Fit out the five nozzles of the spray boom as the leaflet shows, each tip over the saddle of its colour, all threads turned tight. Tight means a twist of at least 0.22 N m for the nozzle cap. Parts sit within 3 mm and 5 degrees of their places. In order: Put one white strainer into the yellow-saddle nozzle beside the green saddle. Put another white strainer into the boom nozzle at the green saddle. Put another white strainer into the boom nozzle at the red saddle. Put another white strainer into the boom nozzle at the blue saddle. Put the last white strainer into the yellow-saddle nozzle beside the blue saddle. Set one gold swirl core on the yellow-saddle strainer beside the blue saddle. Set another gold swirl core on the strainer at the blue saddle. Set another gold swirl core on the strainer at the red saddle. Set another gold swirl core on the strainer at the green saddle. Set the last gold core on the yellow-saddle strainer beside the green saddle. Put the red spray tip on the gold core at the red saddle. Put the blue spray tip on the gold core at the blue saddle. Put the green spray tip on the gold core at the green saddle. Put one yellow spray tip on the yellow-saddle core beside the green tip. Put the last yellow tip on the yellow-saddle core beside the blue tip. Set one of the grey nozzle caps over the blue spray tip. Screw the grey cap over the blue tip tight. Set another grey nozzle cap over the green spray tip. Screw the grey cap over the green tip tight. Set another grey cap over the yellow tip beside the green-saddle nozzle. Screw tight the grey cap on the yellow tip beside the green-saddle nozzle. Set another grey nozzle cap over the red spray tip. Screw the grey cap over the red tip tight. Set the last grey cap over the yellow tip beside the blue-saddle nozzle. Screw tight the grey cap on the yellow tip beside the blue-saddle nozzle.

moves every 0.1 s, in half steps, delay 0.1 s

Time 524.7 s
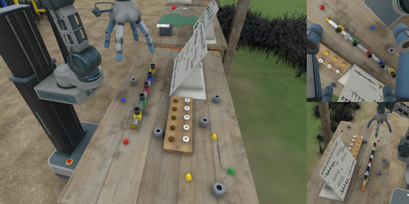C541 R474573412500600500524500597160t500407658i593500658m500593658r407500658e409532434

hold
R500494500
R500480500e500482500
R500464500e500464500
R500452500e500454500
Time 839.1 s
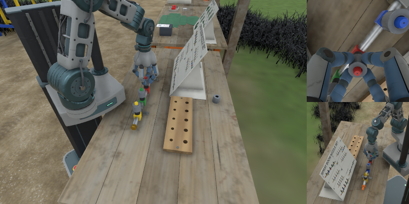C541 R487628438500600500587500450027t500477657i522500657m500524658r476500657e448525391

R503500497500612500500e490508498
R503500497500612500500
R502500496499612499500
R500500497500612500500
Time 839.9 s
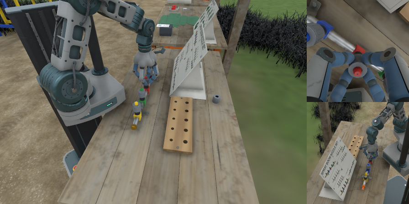C541 R487628438500600500466500406027t500477657i522500657m500524658r476500658e446527391

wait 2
Rt500507497i489500495m500489495r511500495
Rt500499500i501500500m500499500r501500500
Rt500498500i502500500m500502500r498500500
R500500500t500496500i504500500m500504500r496500500
Rt500495499i506500499m500505499r495500499
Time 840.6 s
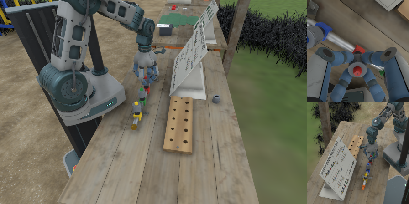C541 R487628438500600500466500406032t500475658i524500658m500526658r473500658e446527391

R500500500t500495500i505500500
Rt500498500m500502500r499500500
hold
R500500500500476500500
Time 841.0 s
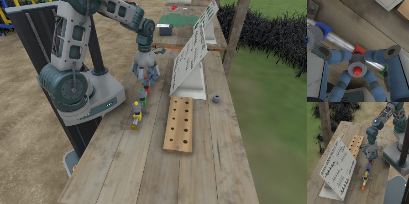C541 R487628438500600500466500406040t500470657i529500657m500530657r470500657e446527391

R500500500500434500500
R500500500500402500500
R500500500500390500500
R500500500500390500500
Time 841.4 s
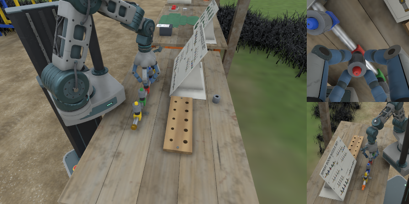C541 R487628438500600500515500401040t500471657i529500657m500530658r470500658e447526391

R500500500500390500500
R500500500500388500500
R500500500500388500500
R500498500500388500500
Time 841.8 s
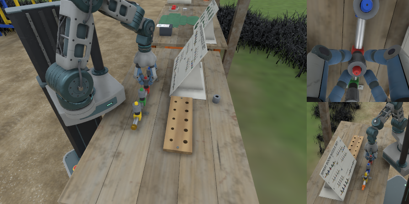C541 R487628438500600500581500442040t500471657i529500657m500530658r470500658e448525391

R500500500500388500500
R500500500500388500500e499502501
R500500500500390500500
R499500499500390500500
